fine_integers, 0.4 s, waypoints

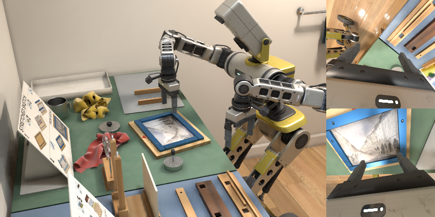R 455 -64 116, 0 1 -100, -5 -100 -1, 88. L 391 345 149, 0 -1 -100, 97 22 0, 110. Base. Camera 1193 1332 933, -40 -79 -47, -88 47 -3
45524,-6369,11640,-31333,724,15,8837,39121,34543,14929,19545,24500,-30,11000,0,0,0

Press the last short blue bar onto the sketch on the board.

43248,-15516,13565,-31371,734,95,10137,39101,34574,14925,19543,24498,-8,11000,1,-6,-4
